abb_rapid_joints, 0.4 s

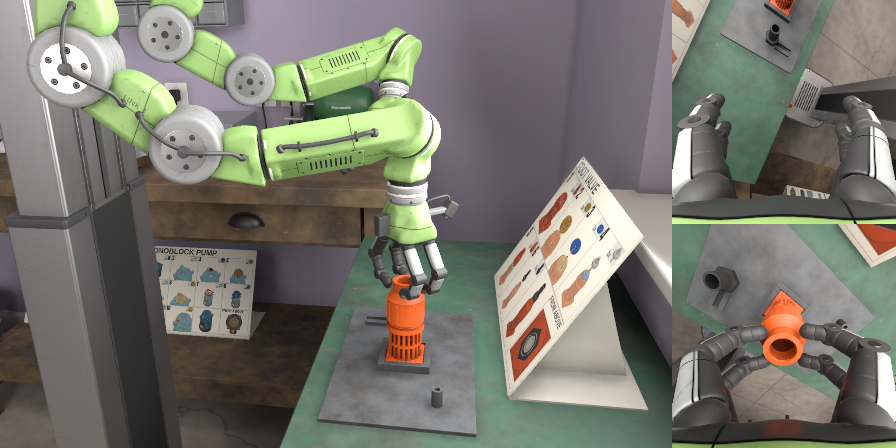R joints -15 -11 49 60 139 120 -155, 472 -91 131, 0 0 -100, 63 -78 0, 31, tips 18 -24 131, 18 23 131, -18 23 130, -18 -23 131. L joints 21 -30 76 58 138 158 126, 404 214 235, -8 -46 -88, -89 -37 27, 126, tips 18 74 147, 18 -74 147, -18 -74 147, -18 74 147. Torso joints 830. Base. Camera 536 -963 564, -18 92 -34, 98 18 -3
T_ROB_R: MoveAbsJ [-15.2,-11.3,48.8,59.8,139.0,120.2,-154.7], vmax, fine, tool0;
T_ROB_R: g_MoveTo 31.3;
T_ROB_R: Set_thumb [18.1,-23.9,130.6];
T_ROB_R: Set_index [18.4,23.4,130.8];
T_ROB_R: Set_middle [-18.4,22.8,130.2];
T_ROB_R: Set_ring [-18.4,-23.1,130.6];
T_ROB_L: MoveAbsJ [21.0,-30.2,76.1,58.0,138.3,157.6,126.1], vmax, fine, tool0;
T_ROB_L: g_MoveTo 126.1;
T_ROB_L: Set_thumb [18.4,74.0,146.6];
T_ROB_L: Set_index [18.4,-74.1,146.5];
T_ROB_L: Set_middle [-18.4,-74.1,146.5];
T_ROB_L: Set_ring [-18.4,74.1,146.5];
Set_torso [830.1];
Set_base [0.0,0.0,0.0];

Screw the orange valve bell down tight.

T_ROB_R: MoveAbsJ [-15.5,-11.0,48.5,59.9,138.8,120.6,-151.9], vmax, fine, tool0;
T_ROB_R: g_MoveTo 19.2;
T_ROB_R: Set_thumb [18.1,-17.9,130.6];
T_ROB_R: Set_index [18.4,16.7,130.8];
T_ROB_R: Set_middle [-18.4,16.7,131.0];
T_ROB_R: Set_ring [-18.4,-16.5,130.6];
